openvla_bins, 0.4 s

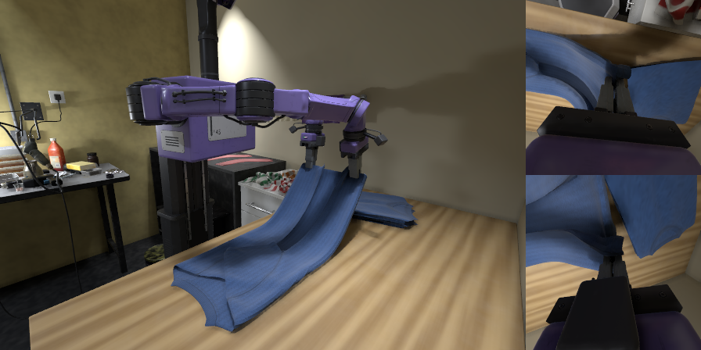R 312 -7 801, 19 88 43, 69 -43 58, 7. L 186 -40 929, -4 97 22, 71 -13 69, 9. Base. Camera 1230, 1 -97 -26

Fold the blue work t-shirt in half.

133 84 120 136 130 121 11 134 83 121 121 127 133 18 128 128 128
